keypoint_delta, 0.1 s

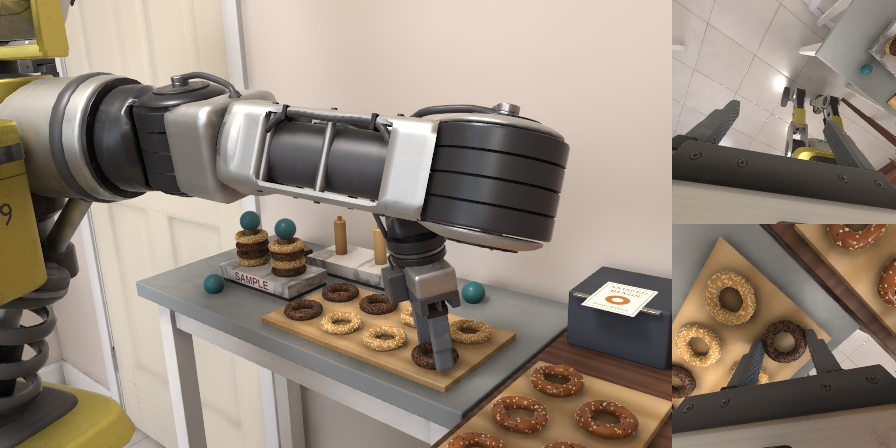R 99 366 698, 14 99 2, 19 0 -98, 55. L -496 93 1011, 0 100 0, 92 0 -39, 110. Base. Camera 1233, -2 28 96, 100 6 0

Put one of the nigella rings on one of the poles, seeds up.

R500485503500500496501500506 B500500500
